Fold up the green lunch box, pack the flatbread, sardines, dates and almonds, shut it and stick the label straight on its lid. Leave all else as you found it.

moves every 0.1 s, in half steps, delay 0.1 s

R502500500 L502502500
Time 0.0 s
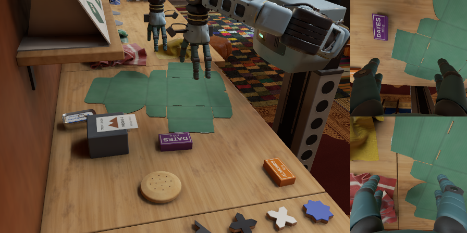C533 R483616583500600500531500405112t519434631i519566631m481566631r481434631e530572643 L519598482500600500469500595112t519566631i519434631m481434631r481566631e579555436

E505493
E514478
E522465
E520467
hold
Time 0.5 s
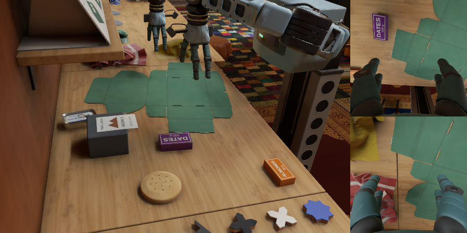C533 R483616583500600500531500405112t519434631i519566631m481566631r481434631e530572643 L519598482500600500469500595112t519566631i519434631m481434631r481566631e579555436

hold
hold
hold
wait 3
B499502495
B498507481
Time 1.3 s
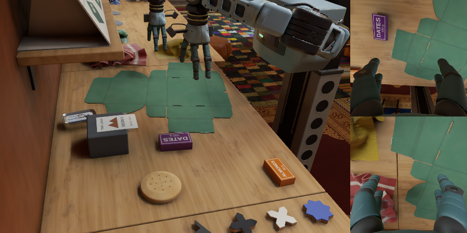C533 R483616583500600500531500405112t519434631i519566631m481566631r481434631e530572643 L519598482500600500469500595112t519566631i519434631m481434631r481566631e579555436

B497513463
B495518449
B494520441
B494521440
B495519446
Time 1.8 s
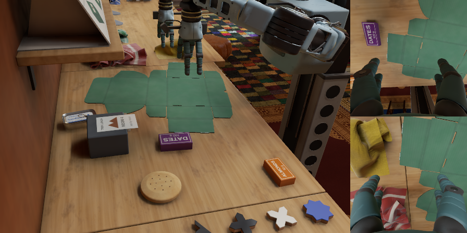C533 R494616596500600500517500401112t519434631i519566631m481566631r481434631e548572649 L514598490500600500484500599112t519566631i519434631m481434631r481566631e567555437

B496515458
B498509475
hold
hold
hold
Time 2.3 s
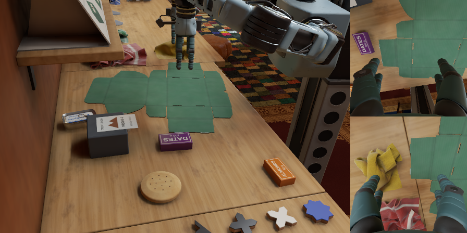C533 R505616606500600500503500400112t519434631i519566631m481566631r481434631e566572651 L511598498500600500497500600112t519566631i519434631m481434631r481566631e556555438

hold
hold
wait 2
Lt500501500i500499500m500499500r500501500
Lt500507497i500493497m500493497r500507497
Lt500517491i500483491m500483491r500517491
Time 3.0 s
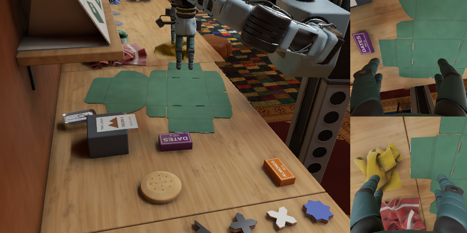C533 R504616606500600500504500400112t519434631i519566631m481566631r481434631e565572651 L511598499500600500496500600112t519566631i519434631m481434631r481566631e556555438

Lt500524485i500476485m500476485r500524485
Lt500521485i500478484m500478484r500522484
hold
hold
Lt500502498i500497497m500497497r500503497
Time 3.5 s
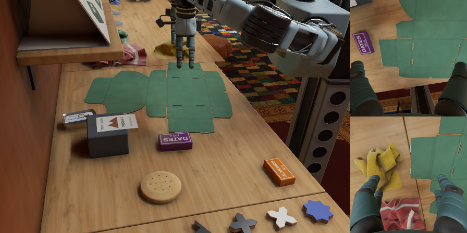C533 R504616606500600500504500400112t519434631i519566631m481566631r481434631e565572651 L511598499500600500496500600112t519593615i519409616m481409616r481591616e556555438

hold
Rt500499499i500501499m500501499r500499499
Rt500492497i500508497m500508497r500492497
Rt500483491i500518491m500518491r500482491
Rt500476485i500524485m500524485r500476485
Rt500479485i500522484m500522484r500478484
hold
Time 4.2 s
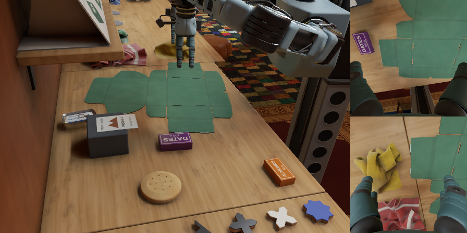C533 R504616606500600500504500400112t519419623i519580624m481580624r481420624e565572651 L511598499500600500496500600112t519594613i519408615m481408615r481592615e556555438

hold
hold
hold
R501504468500478500500t500511507i500489507m500489507r500511507 L531516517500480500500t500489507i500511507m500511507r500489507
R498508434500456500500t500513509i500487509m500487509r500513509 L561532532500458498500t500487509i500513509m500513509r500487509
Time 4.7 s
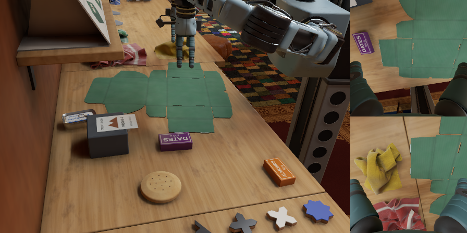C533 R504616606500600500504500400112t519406613i519594613m481594613r481406613e565572651 L511598499500600500496500600112t519594613i519408615m481408615r481592615e556555438

R497512410500440500500t500511507i500487509m500487509r500513509 L580542545500444496500t500488507i500513508m500513508r500487508
R497512402500436500500t500511507i500488508m500488508r500512508 L586546547500440496500t500488508i500511507m500511507r500489507
R497512404500434500500t500510506i500490506m500490506r500510506 L588546549500438496500t500489507i500509505m500509505r500491505
R497512404498434500500t500510506i500490506m500490506r500510506 L590546549500438496500t500487508i500513508m500513508r500487508
R497512404498434500500t500514506i500486506m500486506r500514506e454496446 L590546549500438496500t500497501i500506503m500506503r500494503e494490514
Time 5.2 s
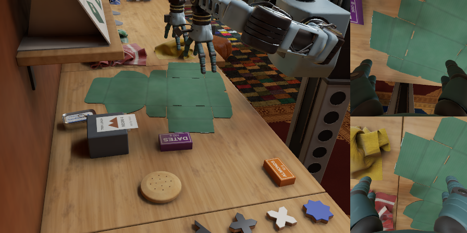C533 R503618589501600501542500409112t519423625i519577625m481577625r481423625e556572643 L526606507502600500460501592112t519576625i519424625m481424625r481576625e556555438

R497512402498434502500t500513505i500487505m500487505r500513505 L588546549498438496500t500489504i500519507m500519507r500481507
R497512402498434502500t500511503i500489503m500489503r500511503 L588546549498438496500t500498501i500503501m500503501r500497501
R497512402498436502500t500514500i500488501m500488501r500512501 L588546549498438494500t500486505i500520506m500520506r500480506
R497512404500436500500t500512500i500487501m500487501r500513501 L588546549500438494500t500500501i500496500m500496500r500503500
R497512404500436500500t500511500i500488500m500488500r500512500 L590548549498438496500
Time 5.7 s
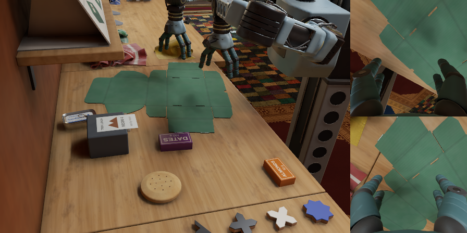C533 R502621568500600500581500441103t519442631i519561631m481561631r481439631e546572630 L545616518504600499424503564110t519565631i519438632m481438632r481562632e554553443

R497512404498434502500t500506500i500488500m500488500r500512500 L590548549498438496500
R497514402498434502500t500505500i500490500m500490500r500510500e471498421 L590546551498438496500i500496498m500496498
R498530400498438502500t500505500i500495500m500495500r500505500 L588546551498438496500r500502499e479486575
R498548398500444502500t500501500i500499500m500499500r500501500 L588550549496440496500e479486583
R499576408500462502500t500508500i500488500m500488500r500512500 L585566541498448496500e479496585
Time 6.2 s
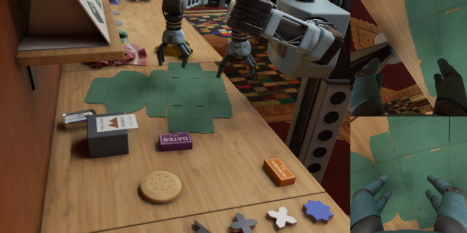C533 R501624547501600500599499486074t519454631i519545631m481545631r481455631e539573613 L563626529506600500403506523112t519566631i519434631m481434631r481565632e549551456

R501594424498478502500t500501500i500499500m500499500r500501500 L577578531498462496500
R502576452t500509499i500487499m500487499r500513499 L553562518500478496500
R503542478t500498500i500504500m500504500r500496500
R502514494t500498500 L510512504502496500500
hold
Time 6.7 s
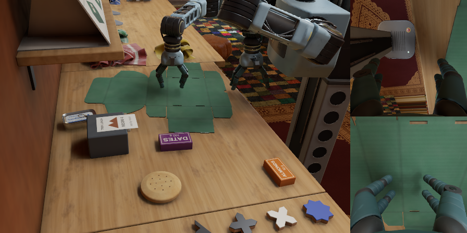C533 R501638532501600500600499504059t519461631i519537631m481537631r481463631e536579600 L577638535509600500400509497112t519566631i519434631m481434631r481566631e545552471

hold
hold
R494516502 L492516502
R488530504 L486530502
R490536504 L486532502
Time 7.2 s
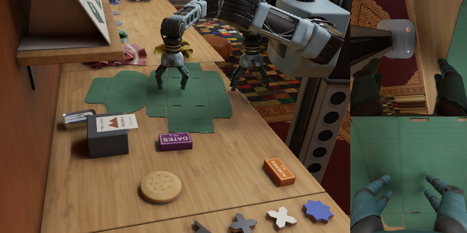C533 R501640532500600500600500503070t519457631i519543631m481543631r481457631e536579600 L576639535508600500400508497112t519566631i519434631m481434631r481566631e545552471

R494530504 L490526500
R500524502
R502526502 L498508500
L492506500
L484504499
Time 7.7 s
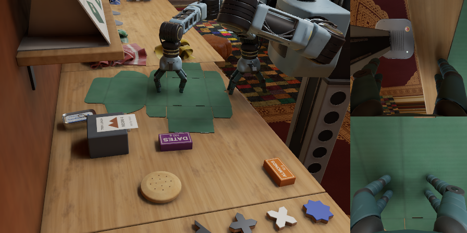C533 R500643533500600499600500503070t519457631i519543631m481543631r481457631e536581599 L575643535508600500400508497112t519566631i519434631m481434631r481566631e544554472

Rm500501500 L476504499
L474504499
Lt500502499
Rr500501500 L484506499r500505498
Lt500508498r500507498
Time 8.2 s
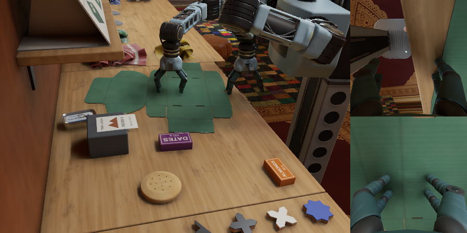C533 R500643533500600500600500503070t519456631i519542631m481542631r481456631e536582599 L572643535508600500400508497110t519560633i519434631m481434631r481560633e544554471

Rt500502500m500502500 L490506500t500509497r500509497
Rr500502500 L490502500t500511496r500511496
Rt500502501i500502501m500503500 L490498500t500512495r500512496
L490496500500500504500t500513495r500513495
Rt500502501i500502501 L488494500500500510500t500514494r500514494
L486494500499500518500t500515494r500515494
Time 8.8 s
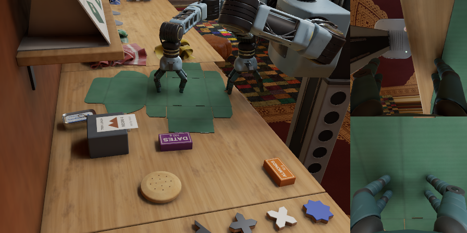C533 R500643533500600500600500503070t519456631i519542631m481542631r481456631e536582599 L572642535508600500400508497110t519560633i519434631m481434631r481560633e544554470

Rt500503501m500503501r500502501 L484492501499500522500t500516493r500516493
Ri500503501 L482492501499500524500t500517493r500517493
Ri500505501 L480490501499500524500t500517492r500517492
Rt500502500i500503500m500501500r500503500 L478488501499500524500t500518492r500518492
R502526500t500506500i500495500m500493500r500509500 L474486501499500522500t500518491r500518491
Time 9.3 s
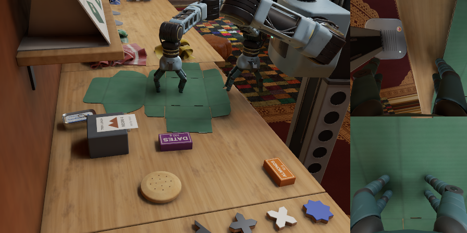C533 R499643533500600500600500503069t519454631i519539631m481542631r481456631e536582599 L571640535494600500400494497112t519562633i519434631m481434631r481562633e546549474

Rt500510499i500489499m500486499r500517499 L470482499499502518500t500518491r500518491
Rt500513499i500488499m500485499r500519498 L468478499r500517491
Rt500510500i500496500m500493500r500512499 L466476499500500506500r500513493
Rt500504500i500500501m500498500r500505500 L470474499t500495503r500496502
Rt500501501i500503501m500501501r500497501 L468472499500500498500t500488506r500489506
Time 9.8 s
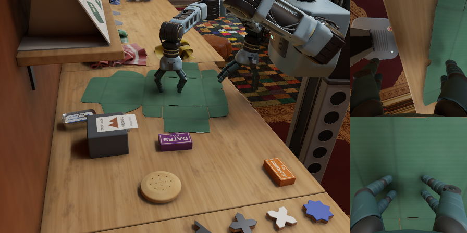C533 R500643533500600499600500504055t519461630i519533630m481535630r481467630e536582599 L566636535483599500402483497112t519580624i519434631m481434631r481579625e548544474

R500526502500502500500t500499501i500504501m500502501r500494501 L464470499500500492500t500488506r500488506
Ri500506501m500504501r500493501 L458468499501502484500t500492503r500492504
Rt500498500i500507501r500492501 L452466498501500476500r500495502
Rm500505501 L442472498501500468500
Rt500497500i500508501m500506501r500493501 L436482498501500466500
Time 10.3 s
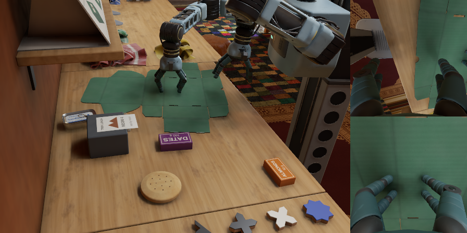C533 R500643533500600500600500503056t518461631i519533630m481535630r481466631e536582599 L558628535491600500400491497112t519566631i519434631m481434631r481567631e549545466

L436506498501500478500
L442526498500500496500
Ri500508501r500492501 L450542498500500508500e494510508
Rm500506501 L458546499500500510500
L472534499500500508500
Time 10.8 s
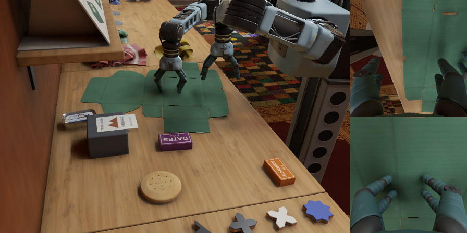C533 R499643533500600499600500503056t519461631i519534630m481536630r481466631e536582599 L546629534503600500400503497112t519566631i519434631m481434631r481566631e547552462

hold
Rt500497501i500508501
L502502500
L516484501500500496500
Rt500497500i500508501 L532464501500500492500
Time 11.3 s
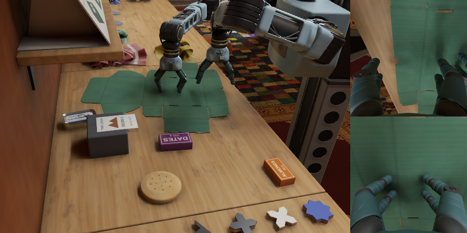C533 R499643533500600499600500503057t519461631i519534630m481536630r481465631e536582599 L543633534500600500400500497112t519566631i519434631m481434631r481566631e546552463

L540448501500500488500
L538442499500500490500
Rr500494500 L518454489
L493470474
L467490461500500500500
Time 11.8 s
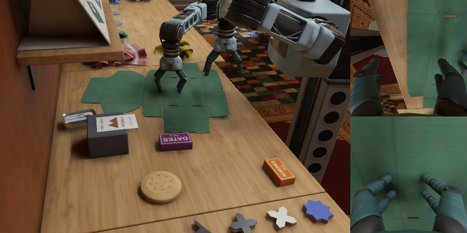C533 R499643533500600499600500503058t519459631i519534630m481536631r481464631e536582599 L550623534505600500400505497112t519566631i519434631m481434631r481566631e548549460

L454502456500500504500
L463506467
L481506481
hold
hold
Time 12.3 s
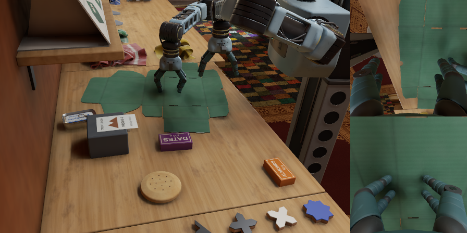C533 R499643533500600499600500503059t519460631i519535630m481536631r481463631e536582599 L544622527504600500400504497112t519566631i519434631m481434631r481566631e550550453

hold
hold
hold
L496506502
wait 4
L538506509500500498500
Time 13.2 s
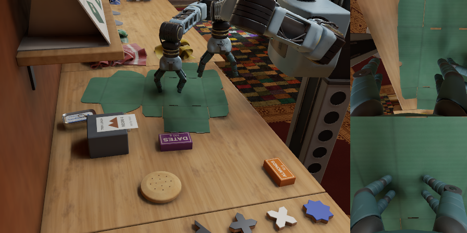C533 R499643533500600499600500503059t519460631i519535630m481536631r481462631e536582599 L543622527504600500400504497112t519566631i519434631m481434631r481566631e550550453

L577508521500500496500
L607510530
L615512530500500494500e496480546
L617514530500502494500e494480552
L609520528500502492500
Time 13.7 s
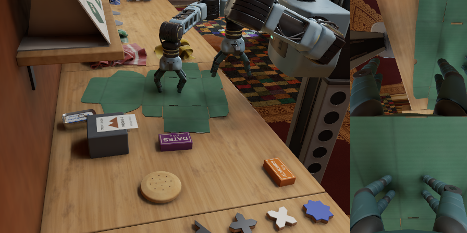C533 R499643533500600499600500503059t519460631i519535630m481536631r481462631e536582599 L559623531505600500400505497112t519566631i519434631m481434631r481566631e550547458

L573552521
L534582511
L506586504
L496570500
L496552500
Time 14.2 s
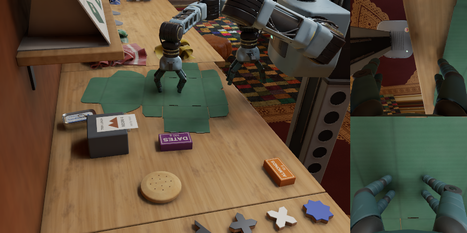C533 R499643533500600499600500503059t519459631i519535630m481536631r481462631e536582599 L573635535508600500400508498112t519566631i519434631m481434631r481566631e546549469

L496542500
L496528500
L494514500
L490506498
L482502499
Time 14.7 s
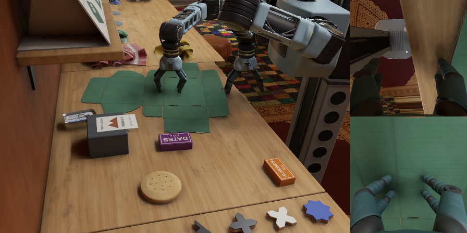C533 R499643533500600499600500503059t519459631i519535630m481536631r481462631e536582599 L572642535509600500400509498112t519566631i519434631m481434631r481566631e545553471

L478502499
L476502499
L478502499
L480502499t500504499r500504499
L482500499500498506500t500508498r500507498
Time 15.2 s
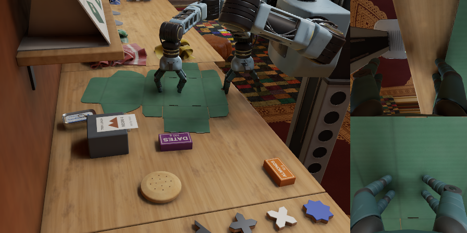C533 R500643533500600499600500503059t518459631i519534630m481536631r481462631e536582599 L569642535509600500400509498110t519560633i519434631m481434631r481560633e545553469

L484500499500498512500t500510497r500510497
L484500499499500518500t500513496r500513495
L482498499499500522500t500515494r500515494
L480498499499500524500t500517493r500517493
L478496501499500524500t500518493r500518493
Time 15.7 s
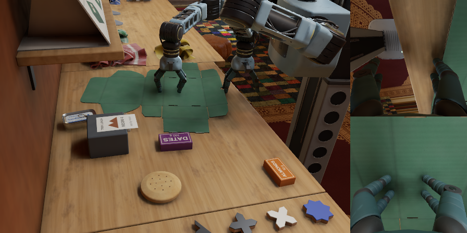C533 R500643533500600499600500503060t519457631i519534630m481535630r481460631e536582599 L568642535501600500400501497107t519558634i519434631m481434631r481558634e546550471

L476496501499500522500t500519492r500518492
L472492501499500520500t500518492r500518492
L474488499500500514500t500512494
L474482499500500510500
L474480499t500503498r500503498e510482486
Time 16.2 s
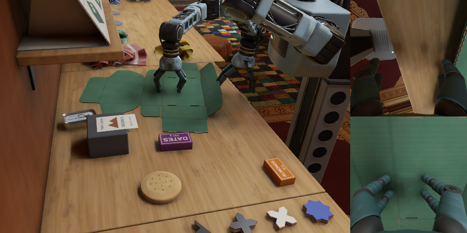C533 R499643533500600499600500503062t519457631i519534630m481534630r481458631e536582599 L563639535485599499401485497112t519574628i519434631m481434631r481574628e548545475

L472478499t500500499r500501499
L470476499500500498500t500498501r500499500
L468474499500500494500t500497501i500502501m500502501r500497501
L462470499500500486500t500489504i500514504m500514504r500484505
L456468498501500478500t500481506i500527506m500527506r500472507
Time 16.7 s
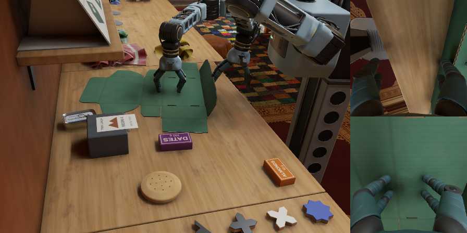C533 R499643533500600499600500503062t519457631i519535630m481535630r481459631e536582599 L558635535485599499401485497112t519570629i519434631m481434631r481570629e549543471

L446468498501500470500t500478506i500531505m500531505r500466507
L440474498501500468500t500491503i500514503m500514503r500483504
L438492498t500518495i500479495m500479495r500518496
L440512498500502494500t500527492
L446530498500502504500t500527491
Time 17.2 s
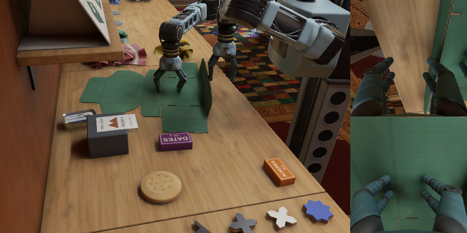C533 R499643533500600499600500503062t519457631i519535630m481535630r481459631e536582599 L548628534504600500400504497076t519549636i519457637m481457637r481544637e548549462

L454538498500500510500t500520491
L468530499t500516493
Lt500510495
Lt500506497
L498502500t500505497
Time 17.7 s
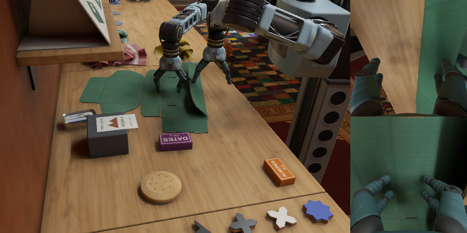C533 R499643533500600499600500503062t519457631i519535630m481535630r481459631e536582599 L540633534500600500400500497112t518572629i519435632m481435632r481566631e546552463

L514486500500502496500t500504498
L530466501500502492500t500503499
L540448501500500490500t500502499
L540442499500500490500t500500499
L520452489t500498501
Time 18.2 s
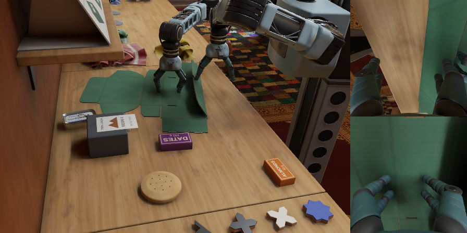C533 R499643533500600499600500503062t519457631i519535630m481535630r481459631e536582599 L543628534503600500400503497112t519573629i519434632m481434632r481566631e547550462

L495468474t500497501
L469488461500500500500t500495502
L458502456500500504500
L465506467
Lt500498501
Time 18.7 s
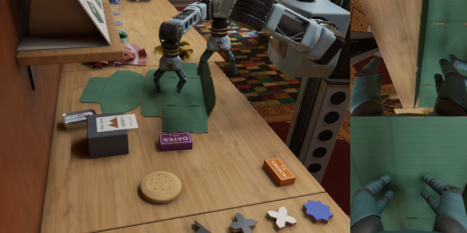C533 R499643533500600499600500503062t519457631i519535630m481535630r481459631e536582599 L542622529505600500400505497112t519568630i519434631m481434631r481566631e550548455

hold
hold
L498504500
hold
R502516500t500499501i500509501m500509501r500498501 L496514492500500504500t500495500i500504500m500504500r500495500
R504500500t500494501i500515501m500515501r500492501 L495530474500500512500e509494482
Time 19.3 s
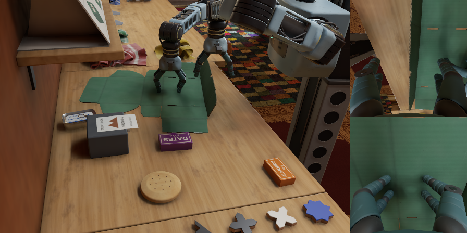C533 R499643533500600499600500503062t519457631i519535630m481535630r481459631e536582599 L540622527504600500400504497112t519566631i519434631m481434631r481566631e551549454

R504478500t500487501i500521501m500521501r500485501 L491546460499500518500t500495500
R502452500t500486500i500518500m500519500r500484500 L492556454499500522500t500495500i500504500m500504500r500496500
R498436512492508500500t500490499 L489560462499500518500t500495500r500496500
R493444534476520497500t500496499 L487562476500500512500t500495500i500504500m500504500
R484456551462532495500 L484552489t500495499i500503499m500503499r500497499
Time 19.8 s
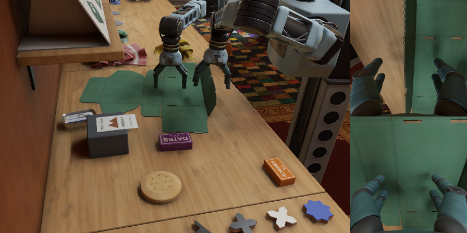C533 R499637533500600499600500502096t519443631i519555631m481555631r481444632e536579601 L537631519492600500400492497101t519557631i519440632m481440632r481559632e552549449

R480466561454538492500 Lt500495500i500503499m500503499r500497499
R482466563452540490500i500501500 L496514500t500495500i500503499m500503499r500496499
R482468563450540486500 Lt500494500i500505500m500505500r500495500
R482468563451538484500 Lt500495500i500505500m500505500r500494500
R480468563451538480500e545520580 Lt500495500i500506500m500506500r500494500
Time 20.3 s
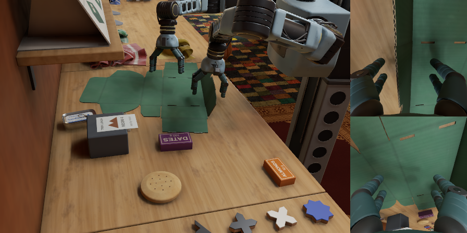C533 R496628543501596471598493479099t519442631i519558631m481557631r481442631e542582622 L535637518490600500401490497090t519551631i519445631m481445631r481554631e551552449

R480468561451536478500 Lt500494500i500505500m500505500r500494500
R480468561453534476500 Li500505500m500505500r500494500
R480468561453532474500 Lt500495500i500505500m500505500r500494500
R480470561451530470500 Lt500495500i500505500m500505500r500494500
R482470561451528468500 Lt500495500i500505500m500505500r500494500
